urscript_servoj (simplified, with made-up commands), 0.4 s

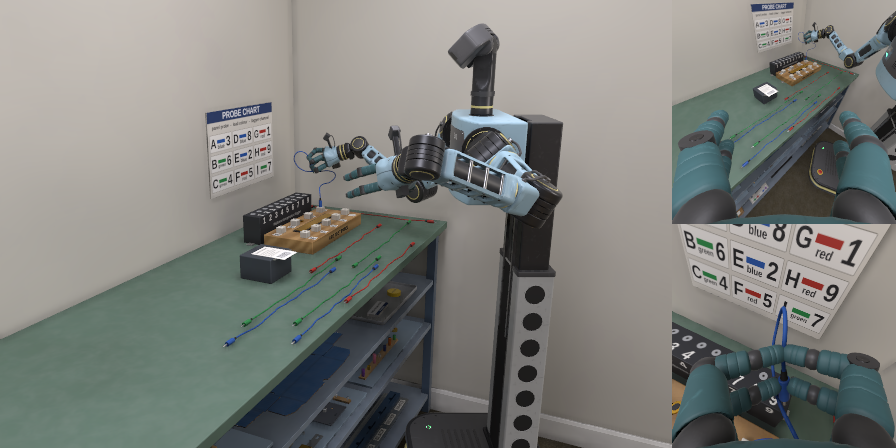R joints 18 25 41 86 48 -54 36, 576 -606 232, 94 -16 -30, -8 -96 26, 0, tips 19 -5 107, 19 5 108, -19 10 108, -19 -10 108. L joints 139 106 -111 82 -37 103 -160, 361 461 392, 31 -86 -41, -94 -34 0, 112, tips 19 66 131, 19 -66 131, -19 -66 131, -19 66 131. Torso joints 773. Base. Camera 442 1759 685, 1 -96 -28, -100 -1 0
right: servoj([0.3111, 0.4431, 0.7184, 1.5024, 0.8372, -0.9503, 0.6285])
right: rq_move(255)
right: set_thumb([0.019, -0.005, 0.107])
right: set_index([0.019, 0.005, 0.108])
right: set_middle([-0.019, 0.010, 0.108])
right: set_ring([-0.019, -0.010, 0.108])
left: servoj([2.4214, 1.8432, -1.9445, 1.4299, -0.6484, 1.8019, -2.7943])
left: rq_move(0)
left: set_thumb([0.019, 0.066, 0.131])
left: set_index([0.019, -0.066, 0.131])
left: set_middle([-0.019, -0.066, 0.131])
left: set_ring([-0.019, 0.066, 0.131])
set_torso([0.773])
set_base([0.000, 0.000, 0.0000])

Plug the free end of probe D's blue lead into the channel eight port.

right: servoj([0.5045, 0.3046, 0.7269, 1.0834, 1.1918, -0.5314, 0.2595])
right: set_thumb([0.019, 0.003, 0.100])
right: set_index([0.019, -0.009, 0.095])
right: set_middle([-0.019, -0.005, 0.096])
right: set_ring([-0.019, 0.005, 0.096])
left: servoj([2.4221, 1.8466, -1.9419, 1.4319, -0.6485, 1.8046, -2.7926])
set_base([0.000, 0.000, 0.0001])
